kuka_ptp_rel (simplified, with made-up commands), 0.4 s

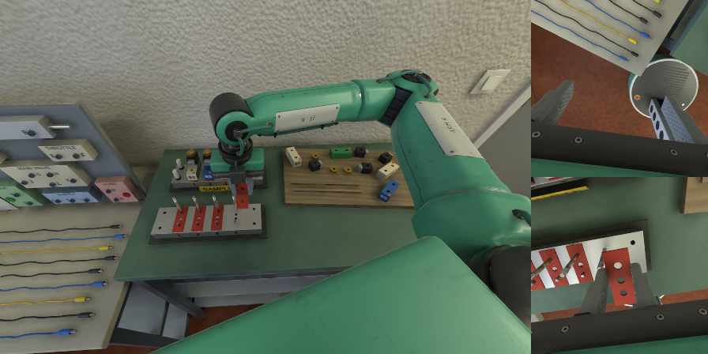R joints 91 33 -87 121 -88 93 -74, 449 -80 140, 0 -1 -100, -29 -96 1, 29. L joints 7 100 16 123 111 -104 36, 383 449 289, 0 0 -100, 0 -100 0, 110. Torso joints 618. Base. Head -20 49. Camera 128 -25 556, 62 -23 -75, -34 -94 0

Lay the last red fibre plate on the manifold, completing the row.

R: PTP_REL {A1 -0.38, A2 -3.41, A3 -0.26, A4 -1.86, A5 -0.60, A6 -0.20, A7 1.53}
R: GRIP(18.9)
L: PTP_REL {A1 -0.02, A2 0.05, A3 0.03, A4 0.04, A5 0.04, A6 0.03, A7 0.04}
